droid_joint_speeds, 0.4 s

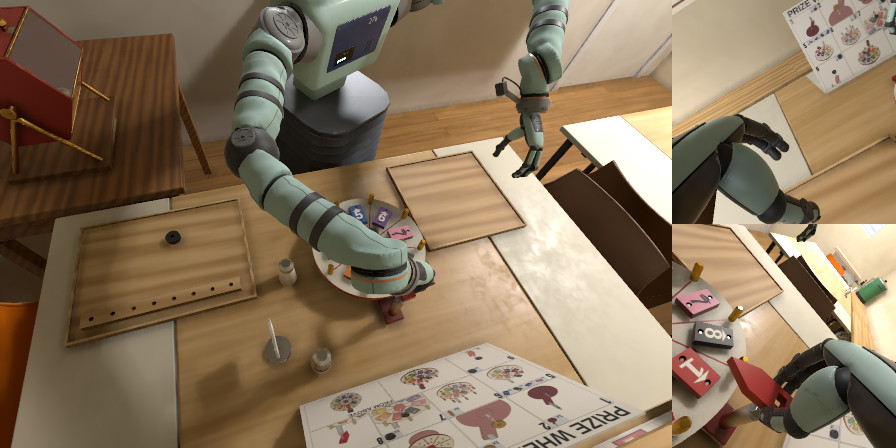R joints 72 65 -46 58 136 -89 -36, 630 -353 144, 0 -1 -100, 42 91 -1, 21, tips 13 22 104, 18 55 105, 3 56 105. L joints 114 55 -101 97 -107 39 -128, 595 42 192, -9 -28 -96, -94 33 -1, 57, tips 13 -4 104, 18 -74 105, 4 -74 105. Torso joints 164. Base. Camera 684 -635 706, -37 42 -83, 68 73 7

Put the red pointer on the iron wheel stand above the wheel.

[-0.01, -0.03, 0.02, -0.07, 0.05, -0.01, -0.02, 0.92, 0.000, 0.000, 0.000, 0.000, 0.000, 0.000, 0.000, 0.000, 0.000, 0.00, 0.00, 0.00, 0.00, 0.00, 0.00, 0.00, 0.28, 0.000, 0.000, 0.000, 0.000, 0.000, 0.000, 0.000, 0.000, 0.000, 0.000, 0.000, 0.000, 0.000]
